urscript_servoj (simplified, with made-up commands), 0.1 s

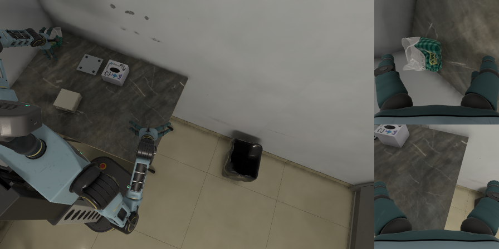R joints -17 20 -7 138 30 -68 77, 429 -131 888, 63 44 -64, 57 -82 0, 112, tips 19 -93 114, 19 93 114, -19 93 114, -19 -93 114. L joints -60 120 0 70 103 -16 53, 486 664 823, 38 36 -85, -62 -58 -53, 112, tips 18 87 119, 19 -84 122, -19 -84 121, -19 81 123. Torso joints 685. Base. Camera 138 -459 2024, 33 15 -93, 59 -81 8
right: servoj([-0.2912, 0.3450, -0.1246, 2.4081, 0.5185, -1.1862, 1.3465])
right: rq_move(0)
right: set_thumb([0.019, -0.093, 0.114])
right: set_index([0.019, 0.093, 0.114])
right: set_middle([-0.019, 0.093, 0.114])
right: set_ring([-0.019, -0.093, 0.114])
left: servoj([-1.0490, 2.1011, 0.0057, 1.2259, 1.7906, -0.2767, 0.9200])
left: rq_move(0)
left: set_thumb([0.018, 0.087, 0.119])
left: set_index([0.019, -0.084, 0.122])
left: set_middle([-0.019, -0.084, 0.121])
left: set_ring([-0.019, 0.081, 0.123])
set_torso([0.685])
set_base([0.000, 0.000, 0.0000])

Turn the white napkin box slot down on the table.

right: servoj([-0.2943, 0.3454, -0.1239, 2.4068, 0.5191, -1.1822, 1.3446])
right: set_thumb([0.019, -0.094, 0.113])
right: set_index([0.019, 0.094, 0.112])
right: set_middle([-0.019, 0.094, 0.112])
right: set_ring([-0.019, -0.094, 0.112])
left: servoj([-0.7651, 2.1133, -0.1837, 1.3726, 1.7385, -0.3286, 0.9590])
left: set_thumb([0.018, 0.095, 0.113])
left: set_index([0.019, -0.094, 0.113])
left: set_middle([-0.019, -0.095, 0.112])
left: set_ring([-0.019, 0.094, 0.113])
set_torso([0.686])
